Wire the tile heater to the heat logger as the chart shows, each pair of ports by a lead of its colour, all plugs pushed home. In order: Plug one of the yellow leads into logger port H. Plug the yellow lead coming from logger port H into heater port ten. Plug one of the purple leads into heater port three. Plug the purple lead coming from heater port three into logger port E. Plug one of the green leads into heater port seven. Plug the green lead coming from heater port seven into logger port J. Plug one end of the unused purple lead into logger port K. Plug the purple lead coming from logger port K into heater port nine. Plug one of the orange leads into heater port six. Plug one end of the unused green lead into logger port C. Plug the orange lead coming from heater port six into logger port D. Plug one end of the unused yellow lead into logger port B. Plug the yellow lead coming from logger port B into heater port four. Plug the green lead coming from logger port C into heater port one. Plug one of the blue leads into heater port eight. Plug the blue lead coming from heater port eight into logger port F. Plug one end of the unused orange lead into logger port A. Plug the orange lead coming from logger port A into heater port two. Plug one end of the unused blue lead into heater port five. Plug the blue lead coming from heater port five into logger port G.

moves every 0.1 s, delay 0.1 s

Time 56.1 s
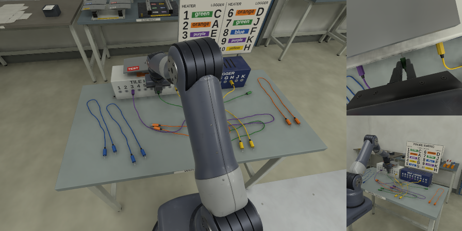C550 R483649415495595532599500516013e515551328 E491550

R500501507
R500501506
R500501507
R500501508
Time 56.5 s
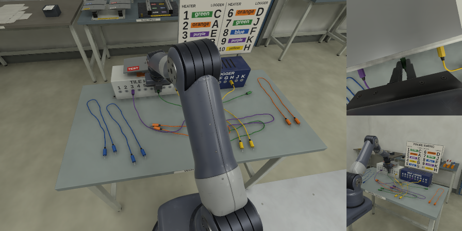C550 R482649417495595531599500516013e515552329 E491550

R500501508
R500501507
hold
R500501507
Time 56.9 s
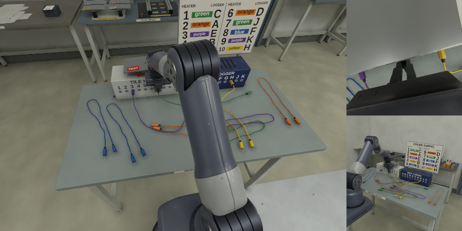C550 R482649418495595531599500516013e515553330 E491550

R500501508
R500501509
R500501510
R501501501500500500500
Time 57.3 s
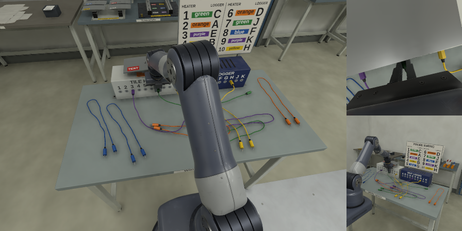C550 R482649418495595530599500516013e515553331 E491550

R501501501502500501500
hold
hold
R501501502500500500500
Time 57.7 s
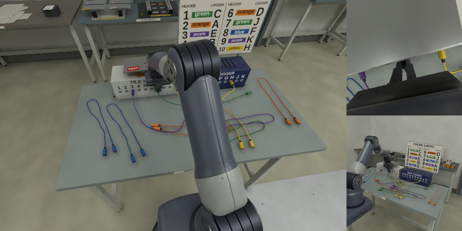C550 R482649417494595531599501516013e515553329 E491550

hold
R501500500
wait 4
R501500499
hold
hold
hold
R501500499500500500510
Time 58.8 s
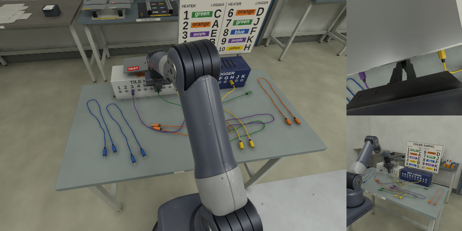C550 R482649417495595531599500516013e515553329 E491550

R501500499500500500508
hold
hold
R502498499
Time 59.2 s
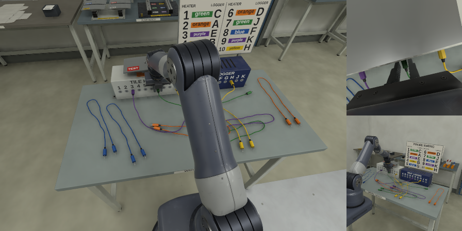C550 R482649417495595531599500516023e515553329 E491550

R502490498501500500500
R510484498501502501500
R528482499501507501500
R547485501500512501505
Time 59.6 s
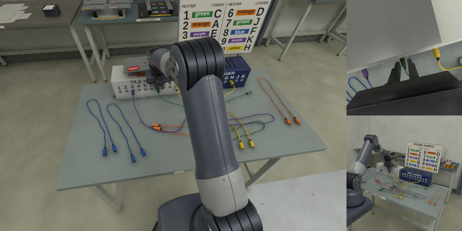C550 R485644417495594532599501513021e516550327 E491550

R558492503500515501500
R565499504500517501500
R566501505500517501500
R567501505501517500500
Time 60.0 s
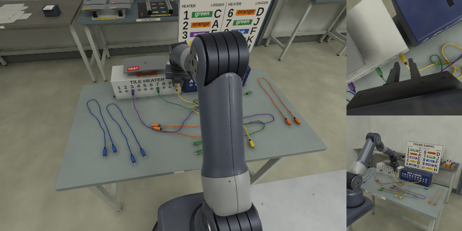C550 R511640419501594533599502490026e526546325 E491550

R567501505501517500500
R567501505501517500500
R566501505500517501500
R567501505501518501500
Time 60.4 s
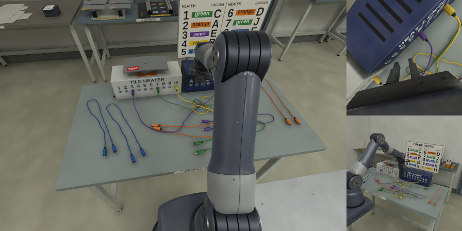C550 R540641421509594533593504465026e537546327 E491550

R565501505501518500500
R566501505501517500500
R566501505501517500500
R566501505501517500500
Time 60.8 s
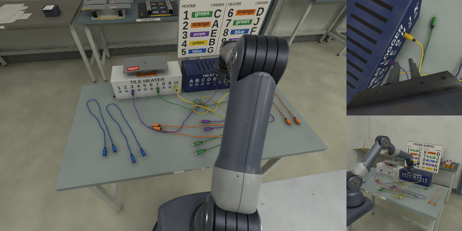C550 R569641423516594531581505441026e548550330 E491550

R566500505501517500500
R564504504501517500500
R557514504501516500500
R545522503501512499500
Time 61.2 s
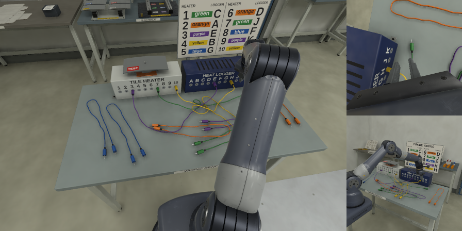C550 R594641425522594527565506424026e559557334 E491550

R525522502501507499500
R510516501
R504508500500501500500
hold
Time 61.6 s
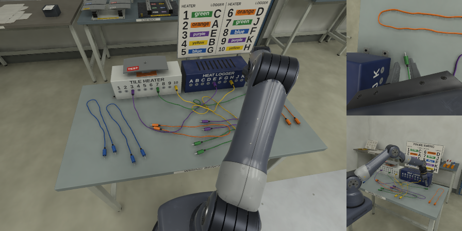C550 R606650426526593525555507417026e565565338 E491550

hold
R501505500501502498500
R502511501503505497500
R502518501503507496500
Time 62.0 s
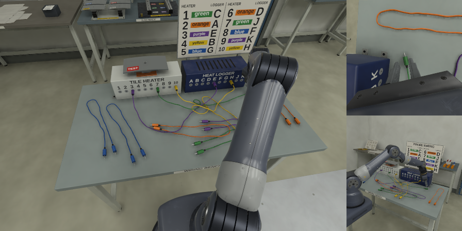C550 R606652426528593525553507415026e565566339 E491550

R502522500503507496500
R501520500502504497500
R502513500
R502507500
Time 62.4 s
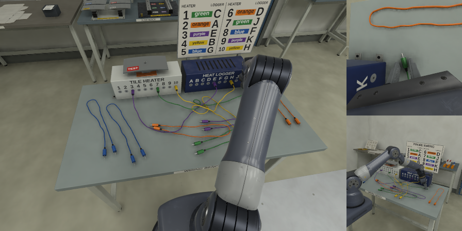C550 R607660426535590526546507412026e564568341 E491550

hold
hold
R501500500500500500474
hold
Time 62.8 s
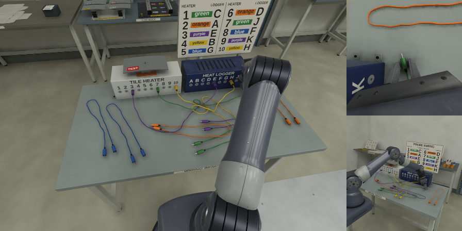C550 R607661426535590526546507412026e564569341 E491550

hold
hold
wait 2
R501492500500499500500
R500482500500496500500
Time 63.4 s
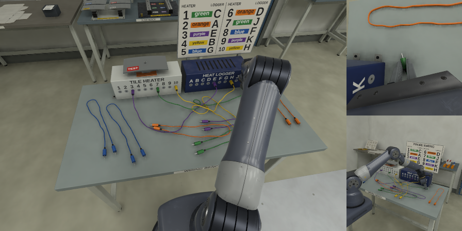C550 R607661427535590526547507412013e564569341 E491550

R497470500499487500500
R493464501499478500500
R489468502499472500500
R486479501498468499500
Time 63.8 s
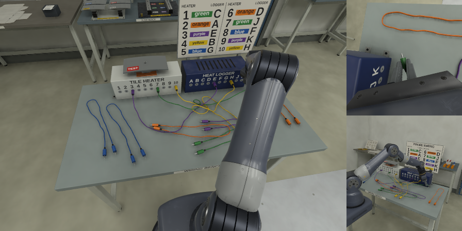C550 R605648427530590531562506422013e563562336 E491550

R485487501498466499500
R485492501499466499500
R485496501500466499500
R484499501500467499500
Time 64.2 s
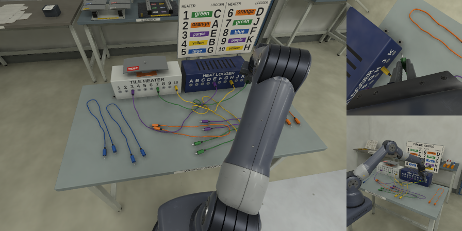C550 R598641428514591540592503462013e564556332 E491550

R484507502499467498500
R486515504500470498500
R492519504500482500500
R498519503500493500500
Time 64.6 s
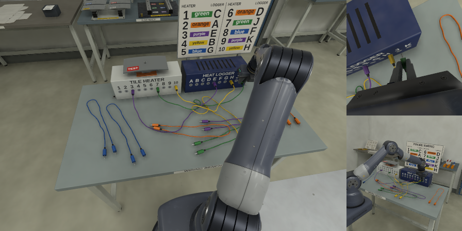C550 R591644429496591542600500509013e565558333 E491550

R501511502
R501504500
hold
hold
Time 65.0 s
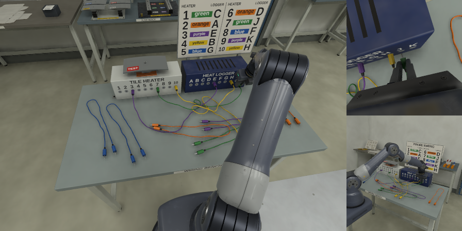C550 R590649430493591542599500515013e566561335 E491550

hold
R502501503
R502501505
R501501505
R500501505
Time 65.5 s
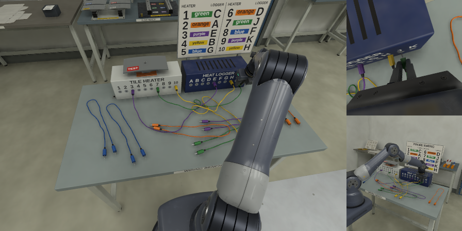C550 R590649431494591542599500515013e566562335 E491550

R500501505
R500500505
R500501506
R500501507
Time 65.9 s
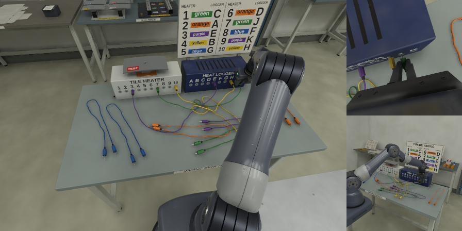C550 R590649432494591541599500515013e566563337 E491550

R500501507
R500501508
R500501508
R500501509
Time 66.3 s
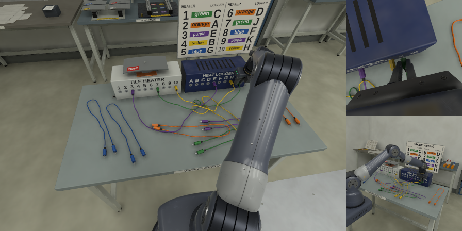C550 R589649434493591540599500515013e566565338 E491550

R500501508
R500501507
R500501508
R500501509
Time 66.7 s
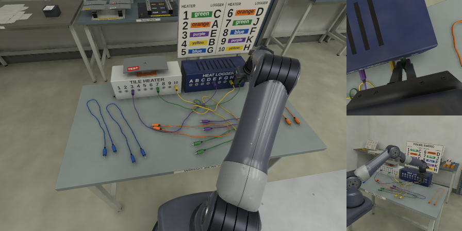C550 R589649435493591540599500515013e566566339 E491550

R500501510
hold
R501502501500500500500
R501501501502500500500
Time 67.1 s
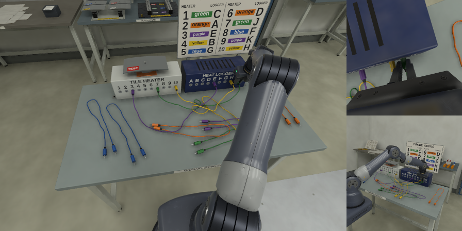C550 R589649435493592540599501515013e566566340 E491550

hold
hold
R500501502500500500500
hold
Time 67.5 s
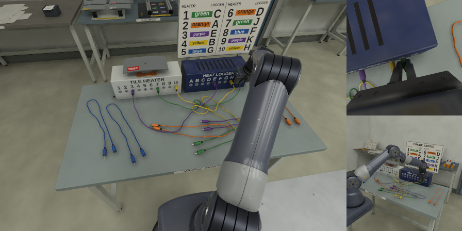C550 R589649435493591541599500515013e566565338 E491550

R501501500
hold
hold
hold
